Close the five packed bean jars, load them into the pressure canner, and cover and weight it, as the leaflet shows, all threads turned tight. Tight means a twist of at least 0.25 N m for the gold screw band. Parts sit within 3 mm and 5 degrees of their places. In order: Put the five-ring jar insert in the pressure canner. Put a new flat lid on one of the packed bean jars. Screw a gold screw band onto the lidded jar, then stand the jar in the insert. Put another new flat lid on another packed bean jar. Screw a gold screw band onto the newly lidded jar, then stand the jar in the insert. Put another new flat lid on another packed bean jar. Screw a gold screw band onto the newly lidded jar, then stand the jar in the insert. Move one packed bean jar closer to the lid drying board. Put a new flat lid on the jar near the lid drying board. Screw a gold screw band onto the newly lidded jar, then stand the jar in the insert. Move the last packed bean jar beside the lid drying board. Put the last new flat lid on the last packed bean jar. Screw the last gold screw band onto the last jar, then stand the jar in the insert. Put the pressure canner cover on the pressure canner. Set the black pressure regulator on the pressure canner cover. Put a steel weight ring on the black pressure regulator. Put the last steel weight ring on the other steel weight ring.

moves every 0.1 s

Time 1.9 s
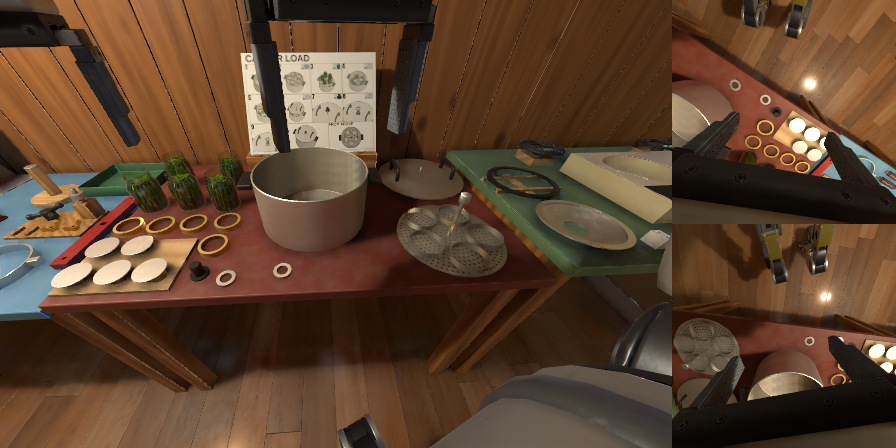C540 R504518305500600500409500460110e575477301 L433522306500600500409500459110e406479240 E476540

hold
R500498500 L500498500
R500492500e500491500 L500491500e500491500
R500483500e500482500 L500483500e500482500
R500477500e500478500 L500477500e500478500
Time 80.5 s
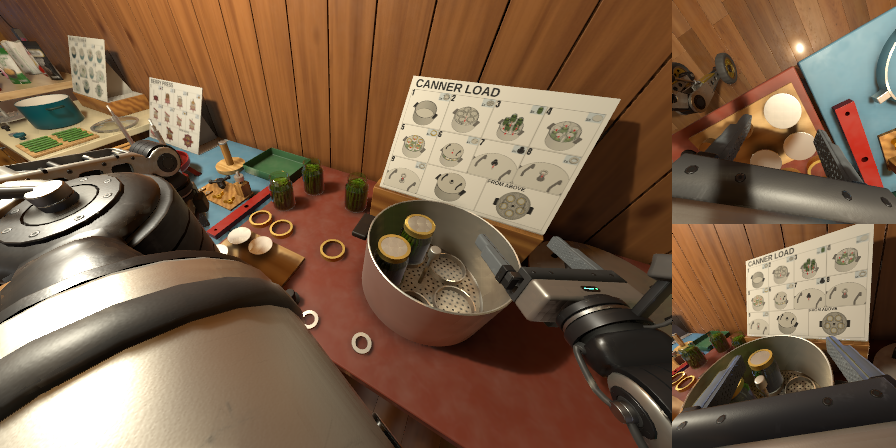C544 R575567311505517598600500495105e585589193 L418607346500600500467500594082e393534280 E549545

L501512500
hold
L500499500500500500500
hold
L500507500
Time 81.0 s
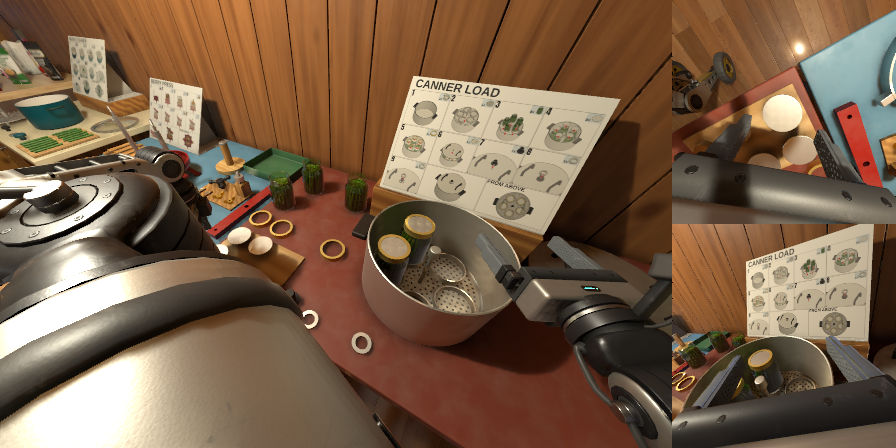C544 R575567311505517598600500495105e585589193 L418609346500600500466500594082e393535281 E549545

L502518499
L502525499
L502524499e502510506
L501520500
L500515500
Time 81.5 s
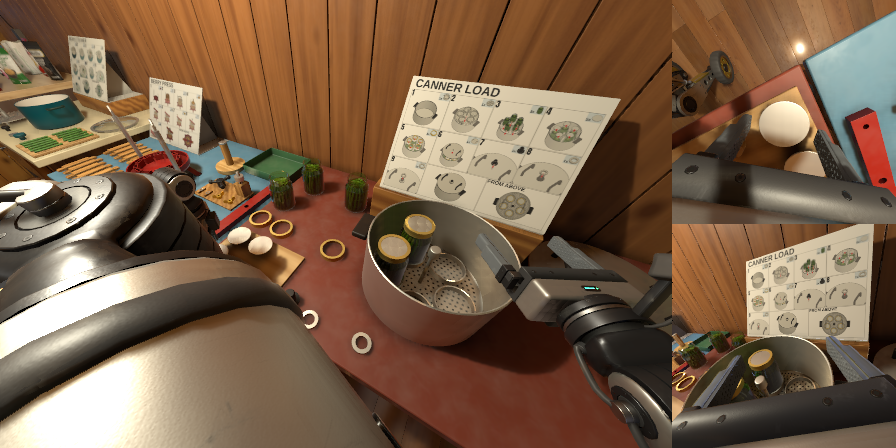C544 R575567311505517598600500495105e585589193 L419620346500600500466500594082e394538284 E549545

L499510500
L500504500
hold
hold
hold
L500500500500500500479
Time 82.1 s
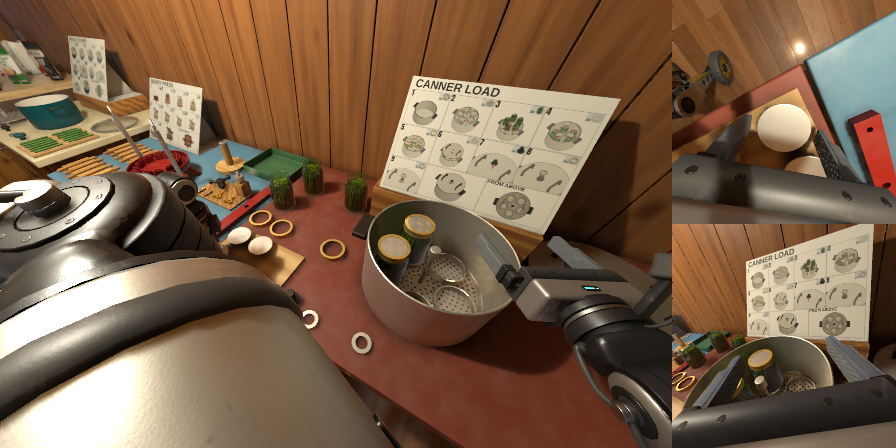C544 R575567311505517598600500495105e585589193 L419622346500600500466500594082e394538285 E549545

hold
hold
hold
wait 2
L502495503
L505485508500499500500
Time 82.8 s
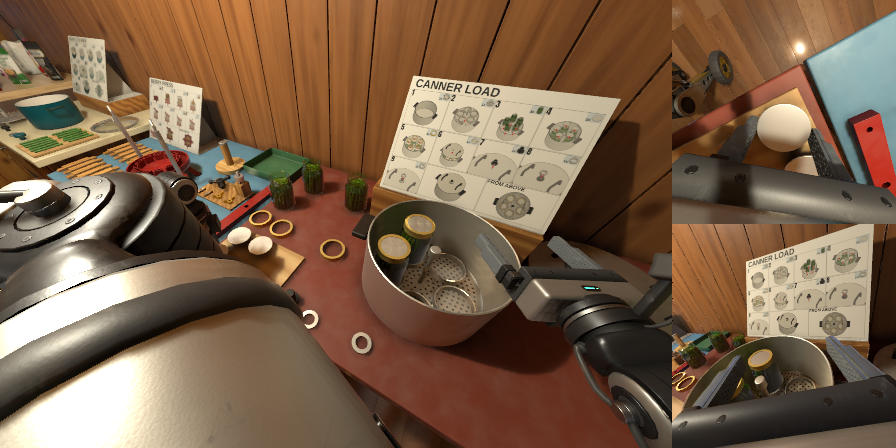C544 R575567311505517598600500495105e585589193 L419622347500600500466500594066e394538285 E549545

L511476518500496500500
L518471530500492500500e505500524
L523471539500487500500
L525472543500484500500
L527474545500481500500
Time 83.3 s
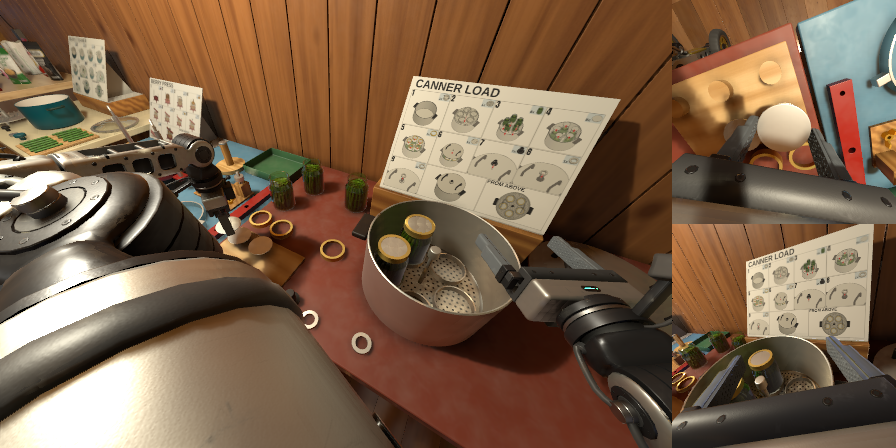C544 R575567311505517598600500495105e585589193 L429607363500600500450500587066e398537300 E549545

L528476546500479500500e521496545
L528477546500479500500e525497544
L527477546500479500500
L527477546501479500500
L528478547501479500500
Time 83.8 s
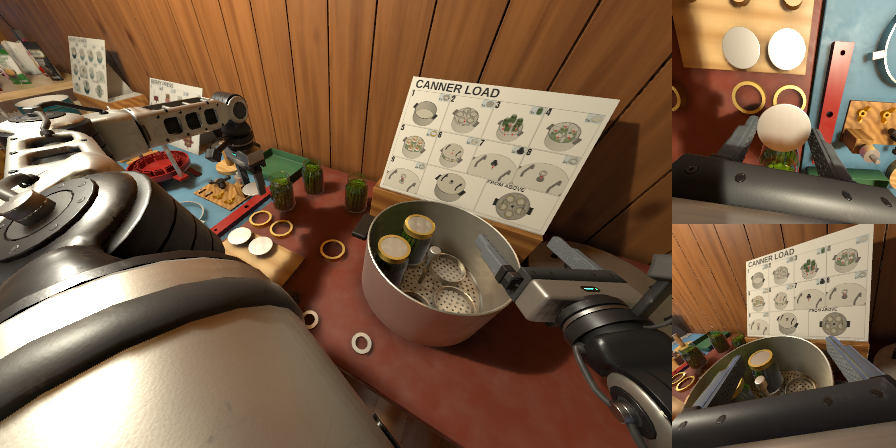C544 R575567311505517598600500495105e585589193 L444595388500600500420500560066e412533324 E549545

L528479546501481500500
L527479545501483500500
L523481540501487500500
L518486531500492500500
L511492520500496500500
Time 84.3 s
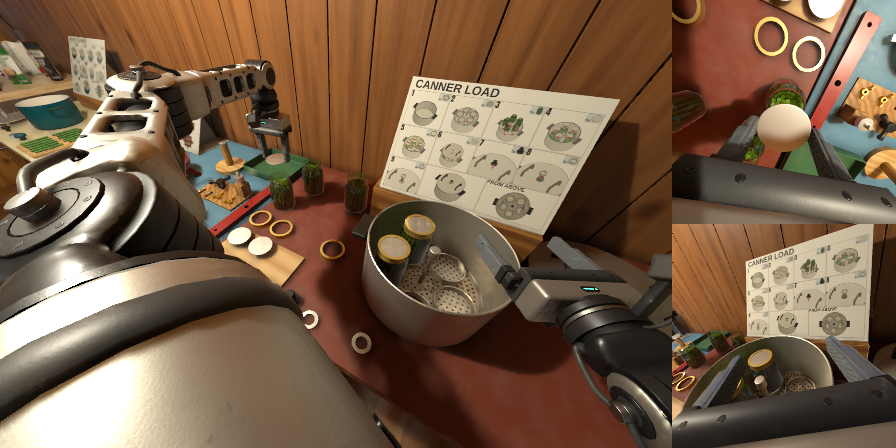C544 R575567311505517598600500495105e585589193 L457584410501600499407501536066e436526341 E549545

L505496509501498500500
hold
hold
hold
L495510492
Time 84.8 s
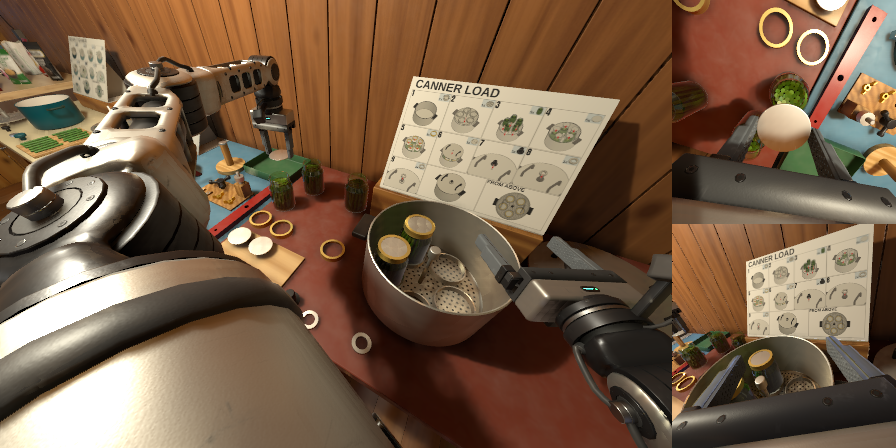C544 R575567311505517598600500495105e585589193 L458583412501600500406500534066e439526342 E549545

L490520484
L490528487
L496529494
L500523498
L500515499
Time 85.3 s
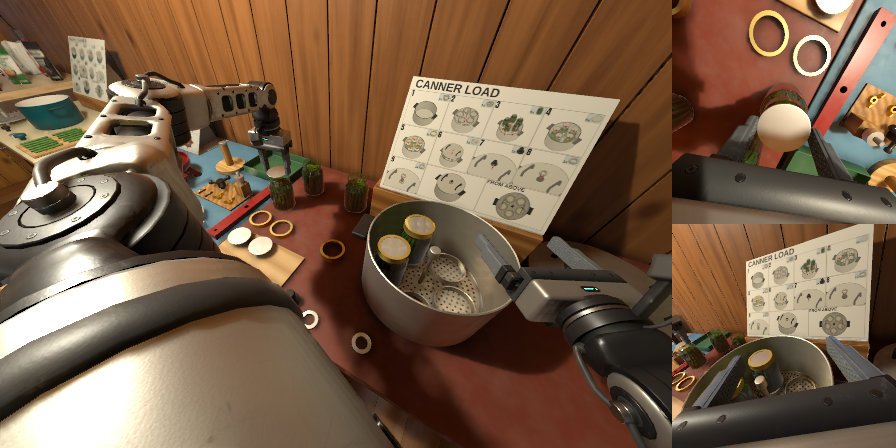C544 R575567311505517598600500495105e585589193 L455596407500600500406500534066e433529340 E549545

L499509500500500501500
L500507500
L501504500
hold
L500500500
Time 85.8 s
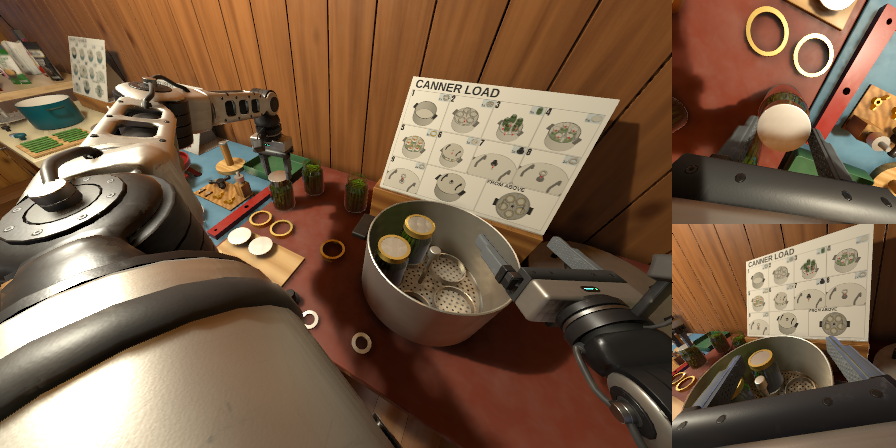C544 R575567311505517598600500495105e585589193 L455599407500600500406499534066e434530340 E549545

hold
L500500500500500500521
hold
hold
hold
L500498499
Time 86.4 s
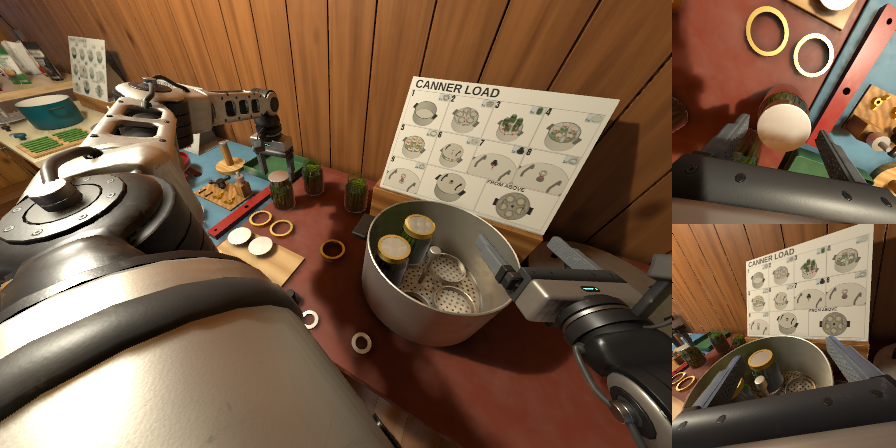C544 R575567311505517598600500495105e585589193 L455599407499600500406499534087e434530340 E549545

L500487495
L501476488500498500500
L502476472500490500500
L504483457500483500500
L504498448500476499500
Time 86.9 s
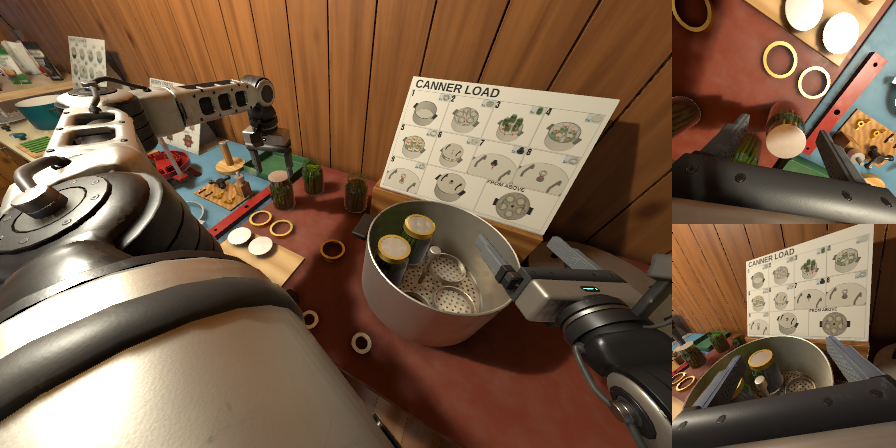C544 R575567311504517598600500495105e585589193 L457590393500600501401499517087e422530333 E549545

Re500501500 L505516446499470499500e468512471
L504536455499468500500
L504551470499470500500
L501551483499476500500
L500541493499484499500
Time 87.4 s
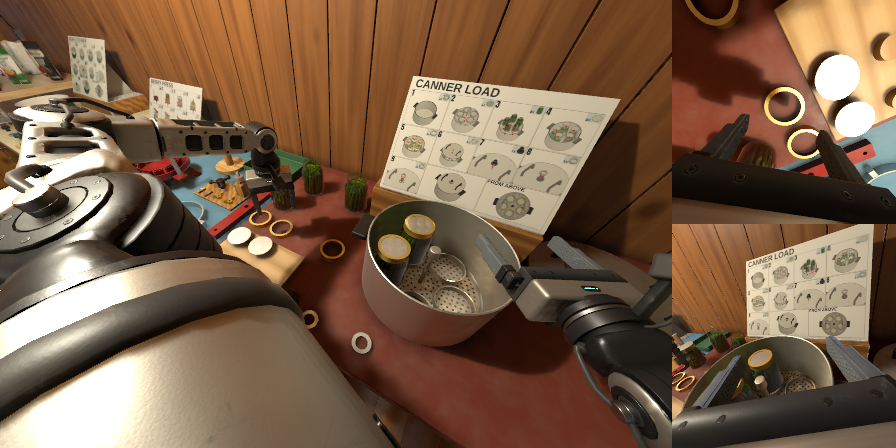C544 R575567311505517598600500495105e585589193 L458608376499600500405499469087e413532324 E549545

L500525498500492499500
hold
L500501500
L500500500500500500500
L500500500
hold
L500508499
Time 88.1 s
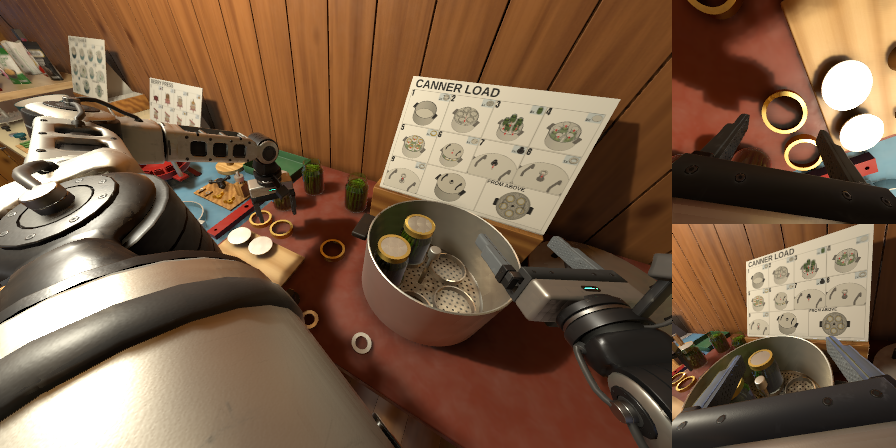C544 R575567311505517598600500495105e585589193 L458615376500600500407500462087e414532326 E549545

L501520498
L501526498
L500524499
L500519499
L500514500
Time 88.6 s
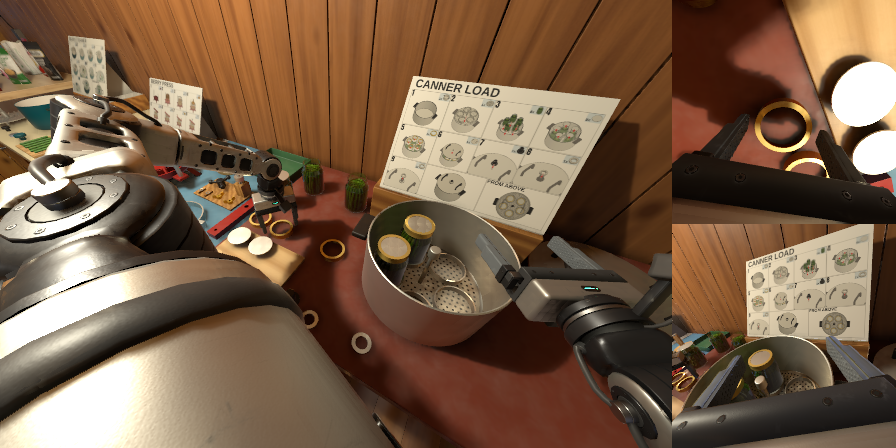C544 R575567311505517598600500495105e585589193 L458626375500600500407500462087e418532330 E549545

L501508500
L500504500
hold
hold
L500499500500500500460
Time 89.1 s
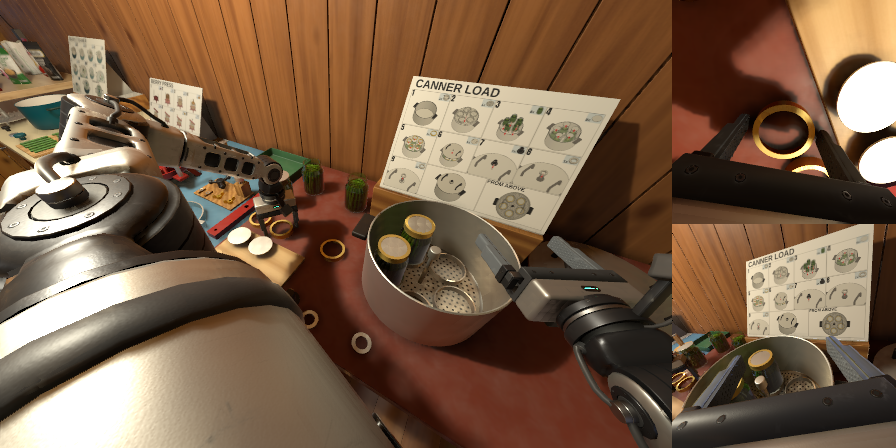C544 R575567311505517598600500495105e585589193 L458629375500600500407500462087e420532331 E549545

L500499500500500500460
L500500500500500500490
L500500500500500500490
L500500500500500500490
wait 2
L500491500500499500500
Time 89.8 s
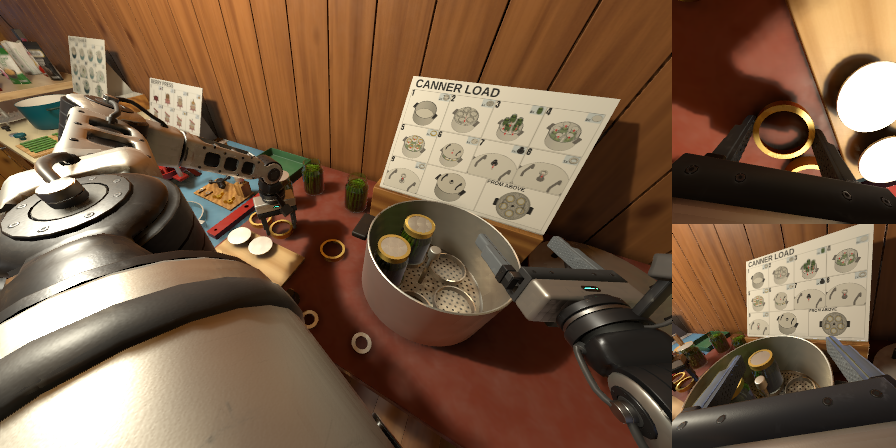C544 R575567311505517598600500495105e585589193 L458629375500600500407500462072e420532331 E549545

L500479500500497500500
L500467502500486500500
L500458503500471500500
L500456505499461500500
L499460507499457500500
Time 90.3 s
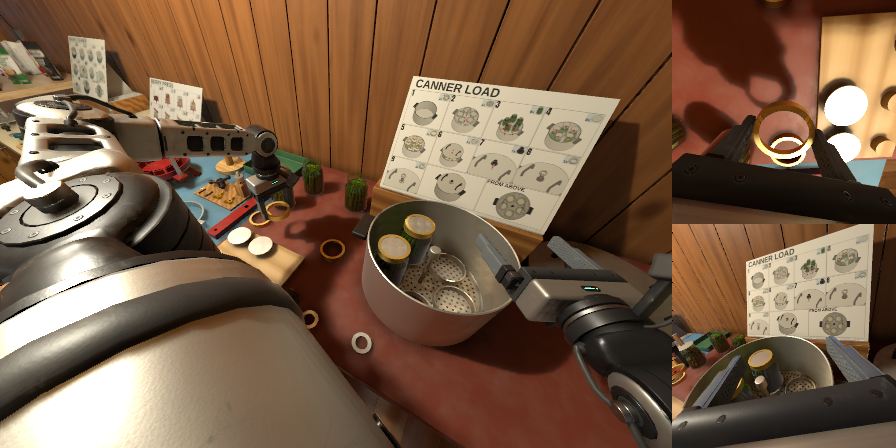C544 R575567311505517598600500495105e585589193 L458608377500600500434500425072e414532325 E549545

L499465509500456500500
L499467511500456500500
L499470516500457500500
L499474520500457500500
L498481527500456500500
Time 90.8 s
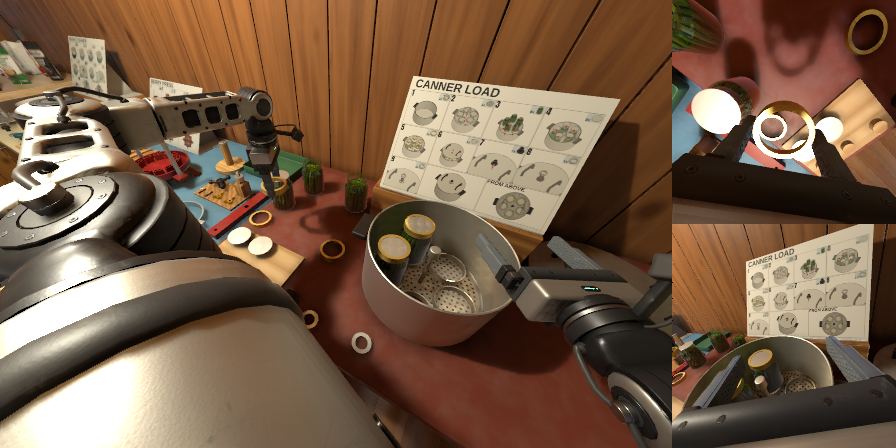C544 R575567311505517598600500495105e585589193 L458592385501600500510500401072e415531326 E549545

L497488533500456500500
L496496539500458501500
L496503543500460501500
L496508537501471500500
L497512526501486500500
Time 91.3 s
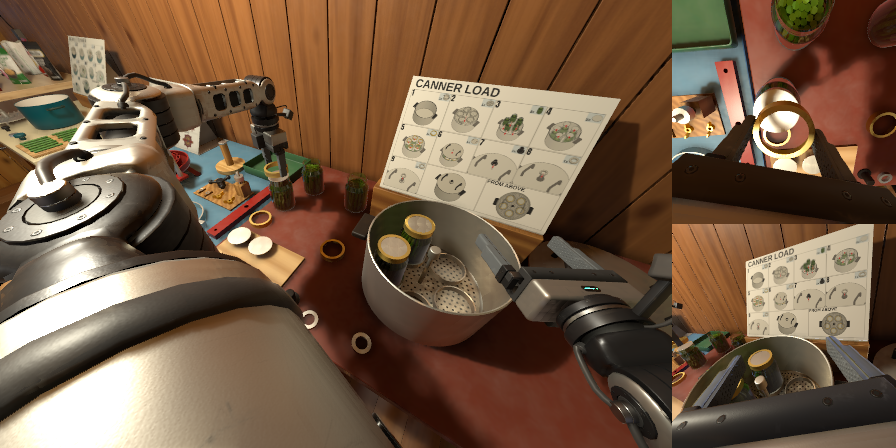C544 R575567311505517598600500495105e585589193 L456592405501600499570499428072e429529337 E549545

L498510515501495500500
L499505506
hold
hold
L500501500
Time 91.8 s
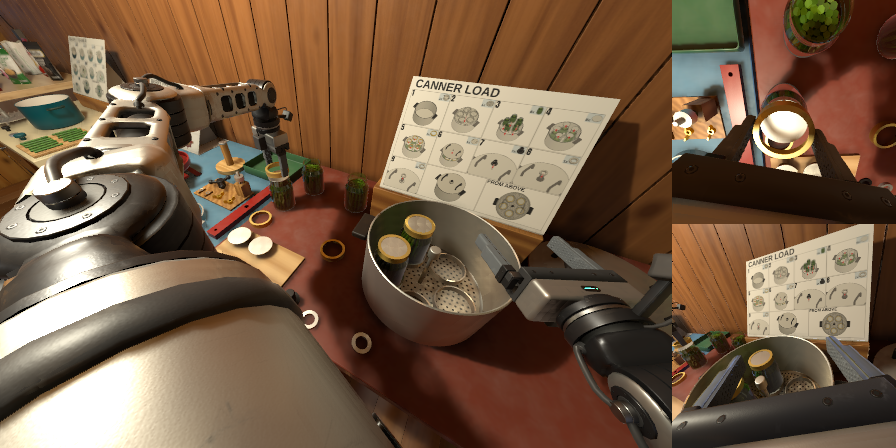C544 R575567311505517598600500495105e585589193 L455594407501600500571500430072e433530339 E549545

L500503500
L500505500
L500506500
L500506500
L500505500e501497501
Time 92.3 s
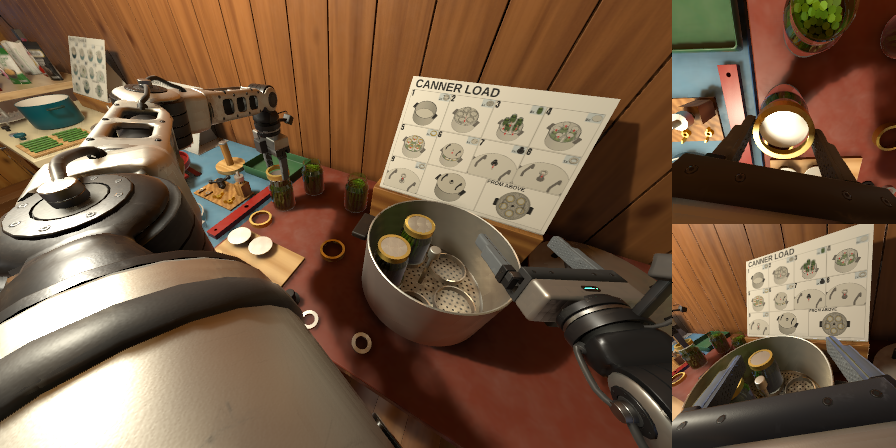C544 R575567311505517598600500495105e585589193 L455597407500600500571500430072e433531340 E549545

L500505500
L500505500
L500506500
L500506500
L500505500
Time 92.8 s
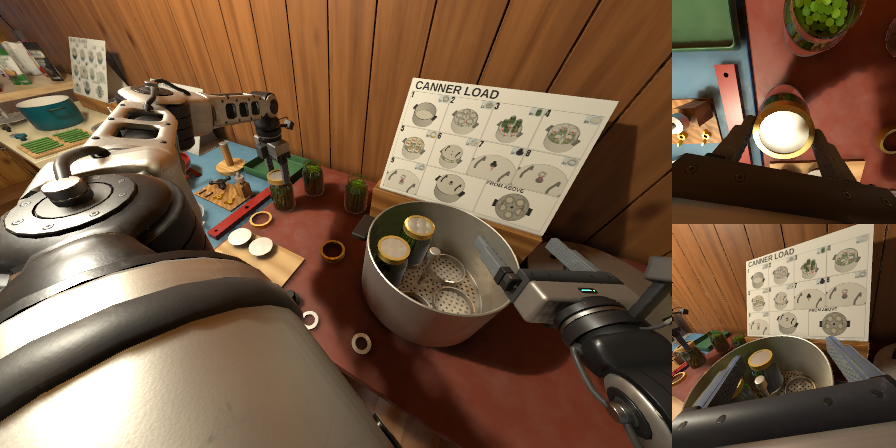C544 R575568311505517598600500495105e584590193 L455601407500600500571500430072e434531340 E549545

hold
L500502500
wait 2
L500501500500511500500
L500501500500523500500
L499501500500536500500
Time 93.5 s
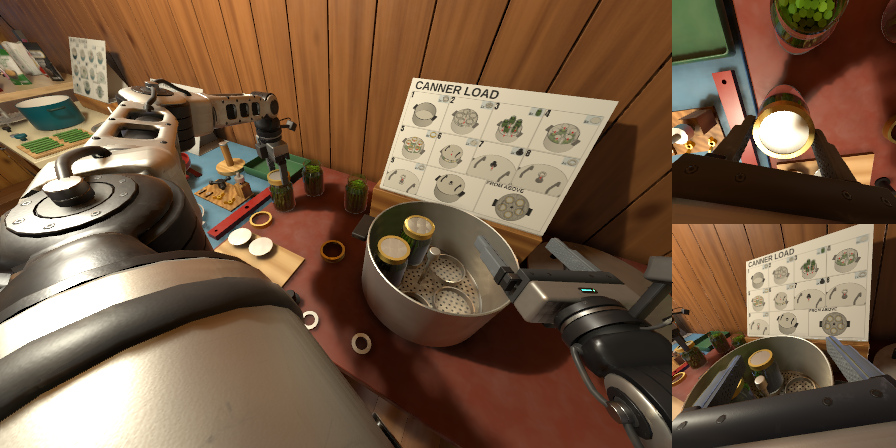C544 R575568311505517598600500495105e584590193 L455601407500600500559500419072e434531340 E549545

L499501500500546500500
L499501500500550500500
L500501500500550500500
L500501500500551500500
L500501500500551500500
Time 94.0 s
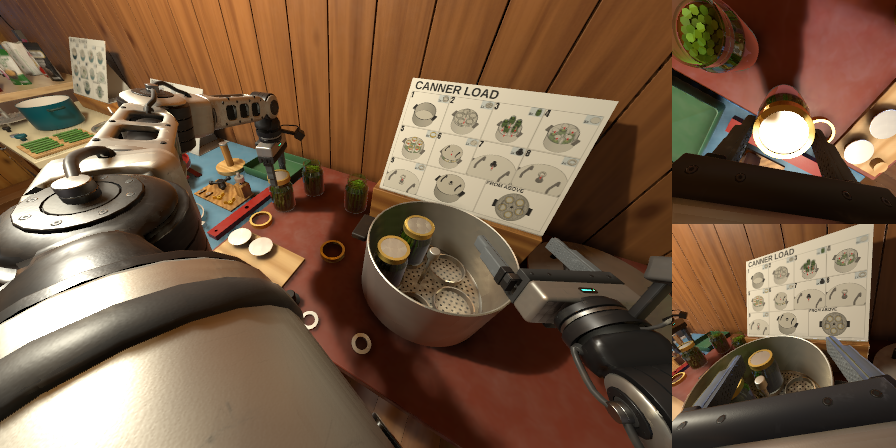C544 R575568311505517598600500495105e584590193 L455601407500600500472500404072e434532340 E549545

L499501500500551500500
L499501501500551500500e500498501
L500501501500551500500
L500501501500551500500
L500501501500551500500
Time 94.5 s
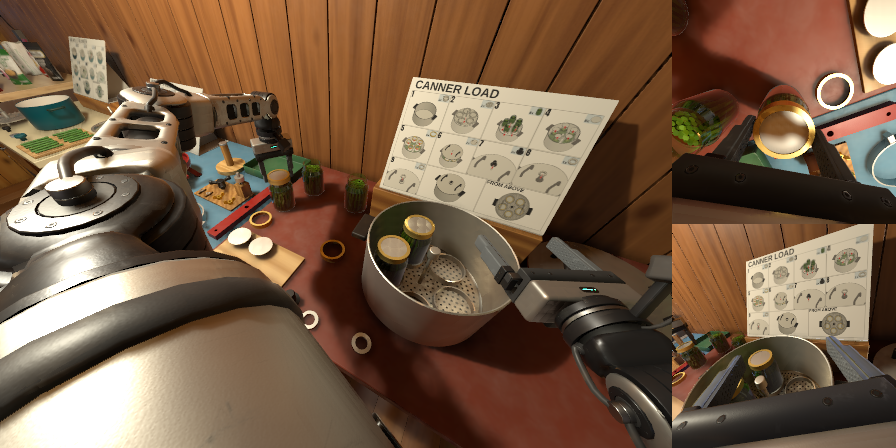C544 R575567311505517598600500495105e584590193 L455601407500600500409500458072e434532340 E549545

L500501501500551500500
L500501500500551500500
L501501500500551500500
L501501500500551500500e500498501
L501501500500551500500
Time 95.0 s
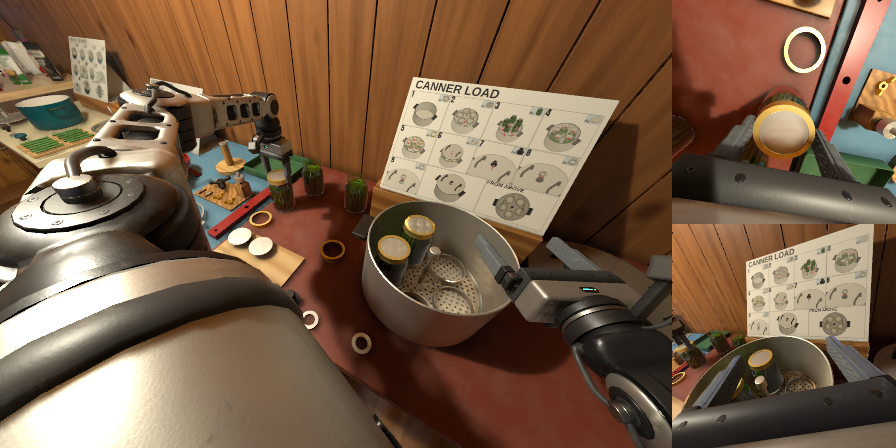C544 R575567311505517598600500495105e585590193 L455601408500600500418500558072e434532340 E549545

L501501500500551500500
L501501499500551500500
L500501499500551500500
L500501499500551500500
L499501500500551500500
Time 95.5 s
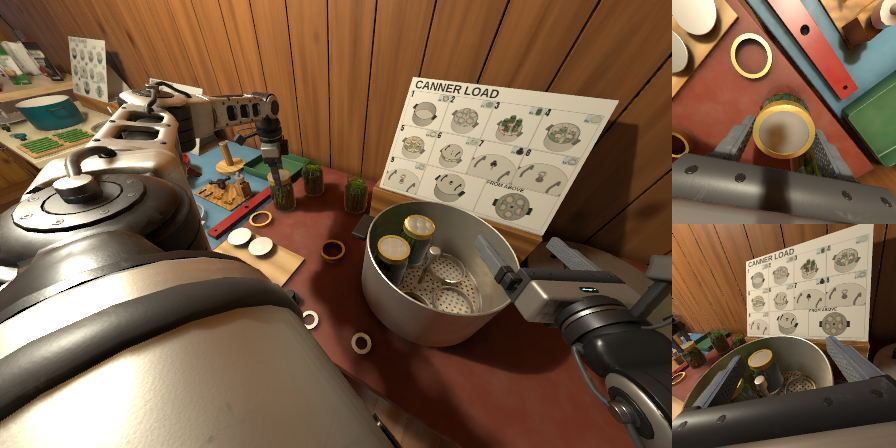C544 R575567311505517598600500495105e584590193 L456601407500600500500500600072e434532340 E549545

L499501500500551500500
Re500501500 L499501500500551500500e501497501
L499501500500551500500
L499501500500551500500
L499501500500551500500
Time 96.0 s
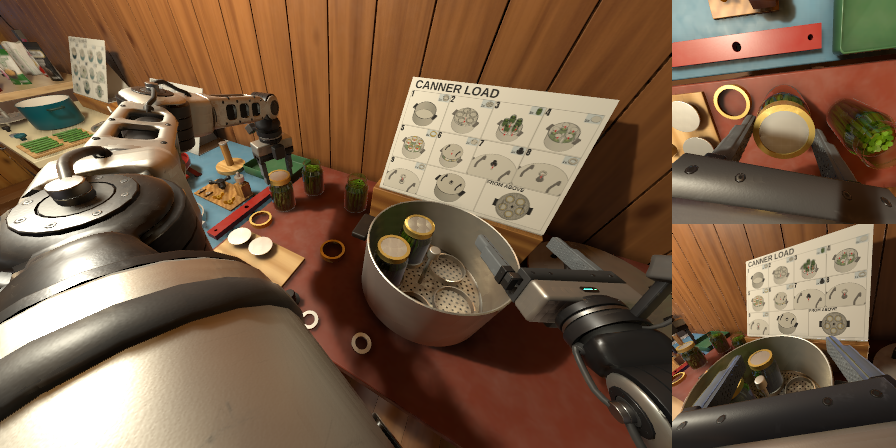C544 R575567311505517598600500495105e584590193 L456601407500600500582500558072e434531340 E549545

L499501500500551500500
L499501500500547500500
L500501501500530500500
hold
hold
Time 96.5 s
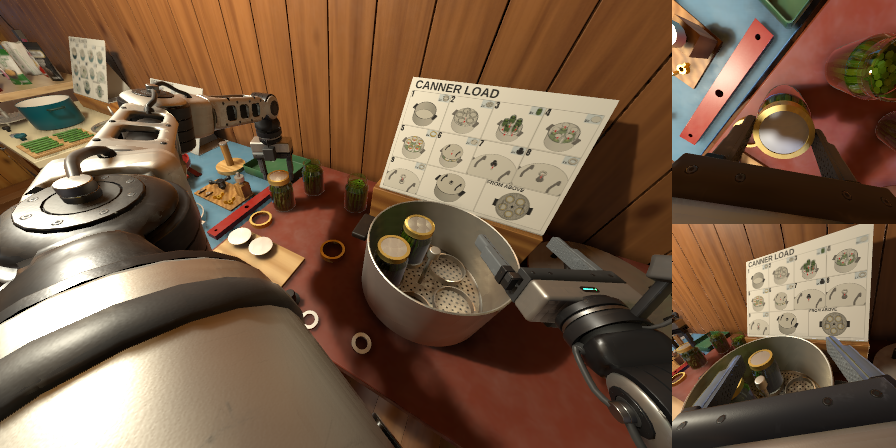C544 R575567311505517598600500495105e584590193 L455601407500600500600500497072e434532340 E549545

hold
Re502505503 L501487500e496502498
L502472499
L506455497501498500500
L510447494501497500500
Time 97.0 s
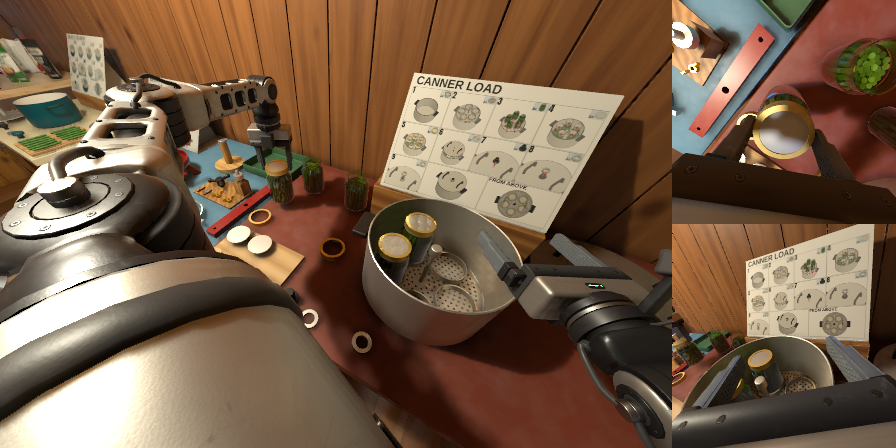C544 R575565311505517598600500495105e585589193 L456590406499600500600501498072e432530339 E549545

L516445491500496499500
L522448488500495499500
L528454484500495499500
L533459481500495499500
L538466478500495500500
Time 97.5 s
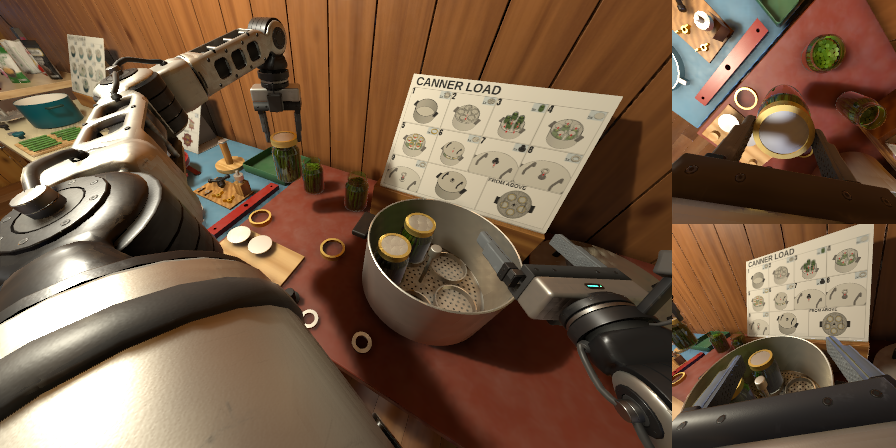C544 R575566311505517598600500495105e585589193 L468564399500600500600500507072e433526339 E549545

L542472476500495500500
L545479474500494500500
L546484473500493500500e514491505
L546488473500494500500
L546491473500494499500
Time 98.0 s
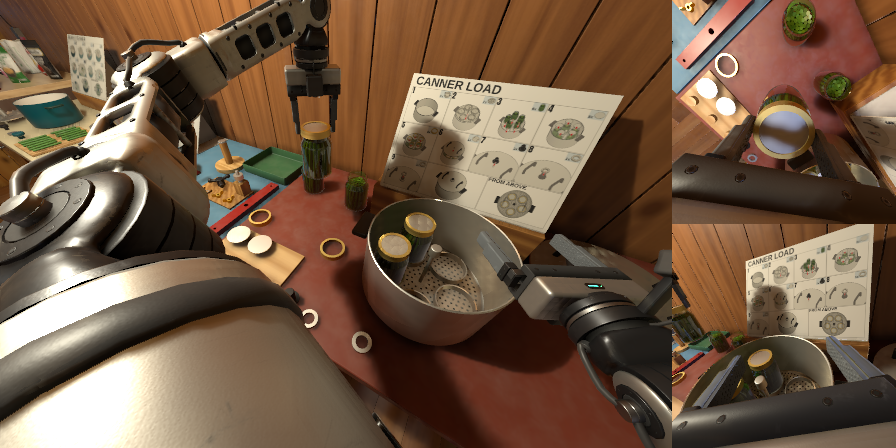C544 R575565311505517598600500495105e585589193 L492554386499600500598501518072e440522342 E549545

L547495472500493499500
L547496472500493500500
L547497472500493500500
L547498472500494500500
L547498472500494500500e533492505
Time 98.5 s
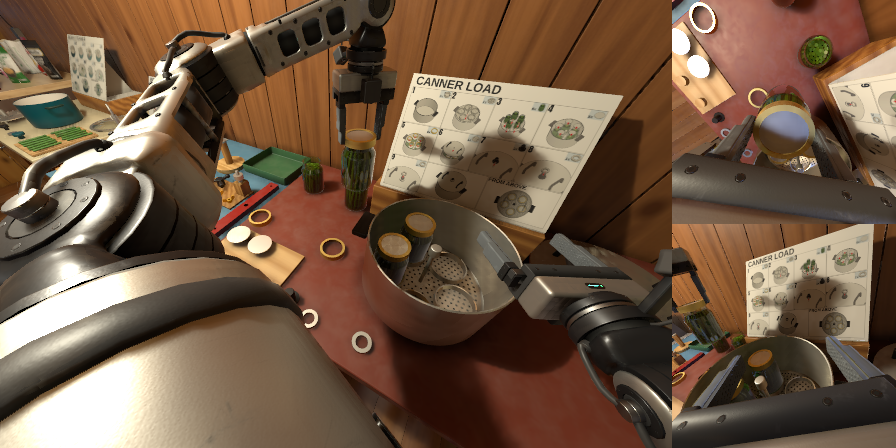C544 R575565311505517598600500495105e585589193 L515553372500600500596500529072e454520346 E549545

L547497473500493500500e534491503
L547497473500493500500e535493501
L546498472500494500500e540495500
L546498472500495500500e540494497
L547498472500495499500e542495495
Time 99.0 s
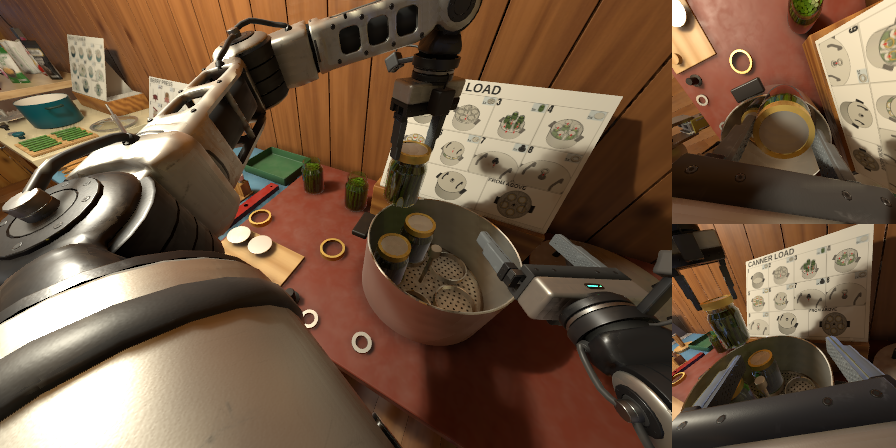C544 R575566311505517598600500495105e585589193 L543554356499600500591501541072e474516346 E549545

L547498472501495500500e543494491
R500500501 L546499472501495500500e544496489
R500502510 L546499473500495500500e544496485
R501503521 L545500474500496499500e544495482
R502506533 L538502478500497499500e536498483
